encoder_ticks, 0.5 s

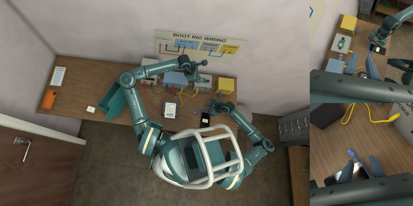R joints 58 40 -75 104 -101 62 -28, 437 -58 65, 4 50 -86, 100 -9 0, 41. L joints 119 43 -102 99 -57 63 -21, 483 82 357, 16 -53 -84, -96 -29 -1, 24. Torso joints 457. Base. Camera -56 150 1322, 29 12 -95, 38 -93 0
2708,2504,1198,3229,897,2758,1733,41,3404,2533,890,3171,1400,2770,1815,24,457,0,0,2048

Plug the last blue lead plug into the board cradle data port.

2709,2454,1161,3171,948,2766,1571,41,3403,2533,890,3171,1400,2770,1815,24,458,0,0,2048
